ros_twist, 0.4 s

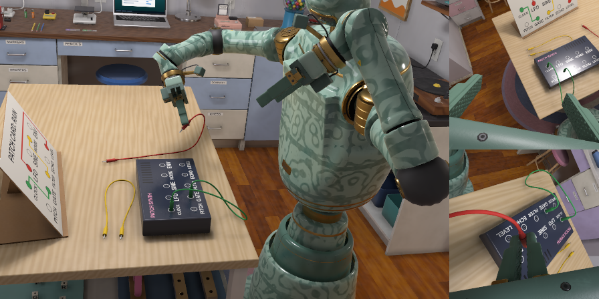R 418 -145 967, -11 75 -65, 33 64 69, 9. L 360 287 1227, 63 -27 -73, -62 -74 -26, 110. Base. Camera 762 1135 1604, -31 -82 -48, -95 29 10

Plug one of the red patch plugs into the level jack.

right_twist: {linear: {x: 0.000, y: 0.065, z: -0.016}, angular: {x: 0.05, y: 0.80, z: -0.88}}
right_gripper: {position: 0.000}
left_twist: {linear: {x: 0.000, y: 0.000, z: 0.000}, angular: {x: 0.00, y: 0.00, z: 0.00}}
left_gripper: {position: 0.110}
cmd_vel: {linear: {x: 0.000, y: 0.000}, angular: {z: 0.000}}
